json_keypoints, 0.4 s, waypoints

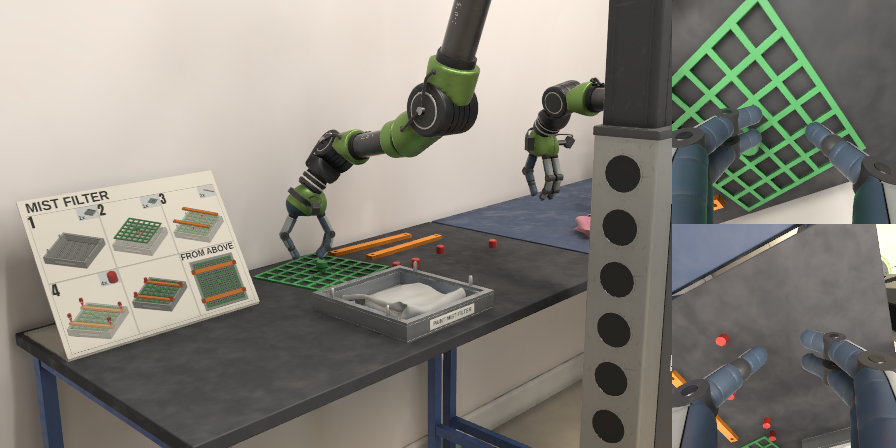R 288 -262 163, 0 0 -100, -94 33 0, 29, tips 0 -24 145, 12 22 147, -12 22 147. L 559 241 68, 0 0 -100, 52 86 0, 38, tips 0 28 146, 12 -27 147, -12 -27 146. Base. Camera -776 1383 559, 71 -66 -24, -68 -73 -3
{"right": {"points": [288.0, -262.2, 282.7, 311.5, -269.6, 162.8, 265.3, -253.7, 162.7], "thumb": [0.0, -23.6, 145.1], "index": [11.5, 22.4, 146.7], "middle": [-11.5, 22.3, 146.6]}, "left": {"points": [558.9, 240.8, 187.5, 573.6, 266.2, 67.6, 543.7, 216.5, 67.4], "thumb": [0.0, 27.9, 145.7], "index": [11.5, -27.3, 146.5], "middle": [-11.5, -27.1, 146.5]}, "base": [0.0, 0.0, 0.000]}

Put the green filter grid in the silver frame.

{"right": {"points": [288.9, -262.3, 282.5, 312.4, -269.6, 162.5, 266.1, -253.6, 162.5], "thumb": [0.0, -24.3, 145.8], "index": [11.5, 22.7, 146.8], "middle": [-11.5, 22.3, 146.5]}, "left": {"points": [577.7, 191.3, 179.0, 594.1, 215.3, 59.0, 562.4, 166.6, 59.0], "thumb": [0.0, 28.0, 145.7], "index": [11.5, -27.4, 146.4], "middle": [-11.5, -27.2, 146.4]}, "base": [-0.1, 0.2, 0.000]}
